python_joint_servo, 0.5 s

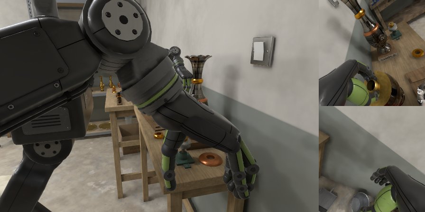R joints 105 115 -81 140 -98 79 -146, 287 -414 244, 0 0 -100, 99 -17 0, 69, tips 15 5 125, 21 89 126, 4 89 125, -12 90 122, -27 89 109. L joints 83 55 -74 59 116 -85 -71, 539 370 184, -2 0 -100, -27 96 0, 22, tips 15 -28 124, 24 -64 125, 5 -65 125, -10 -43 56, -22 -42 51. Torso joints 448. Base. Camera 178 -633 429, 22 93 -30, 97 -23 -2
right.servo_j([1.837, 2.010, -1.421, 2.437, -1.707, 1.373, -2.543])
right.gripper.move(0.069)
right.move_thumb(0.015, 0.005, 0.125)
right.move_index(0.021, 0.089, 0.126)
right.move_middle(0.004, 0.089, 0.125)
right.move_ring(-0.012, 0.090, 0.122)
right.move_little(-0.027, 0.089, 0.109)
left.servo_j([1.444, 0.961, -1.283, 1.024, 2.025, -1.489, -1.232])
left.gripper.move(0.022)
left.move_thumb(0.015, -0.028, 0.124)
left.move_index(0.024, -0.064, 0.125)
left.move_middle(0.005, -0.065, 0.125)
left.move_ring(-0.010, -0.043, 0.056)
left.move_little(-0.022, -0.042, 0.051)
torso.move(0.448)
base.move(0.000, 0.000, 0.000)

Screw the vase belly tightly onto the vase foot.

right.servo_j([1.837, 2.010, -1.420, 2.438, -1.706, 1.374, -2.542])
right.gripper.move(0.070)
right.move_little(-0.028, 0.091, 0.108)
left.servo_j([1.429, 1.010, -1.277, 1.111, 2.000, -1.400, -1.094])
left.gripper.move(0.039)
left.move_thumb(0.015, -0.016, 0.124)
left.move_index(0.024, -0.077, 0.125)
left.move_middle(0.005, -0.077, 0.125)
left.move_ring(-0.010, -0.042, 0.059)
left.move_little(-0.022, -0.041, 0.052)
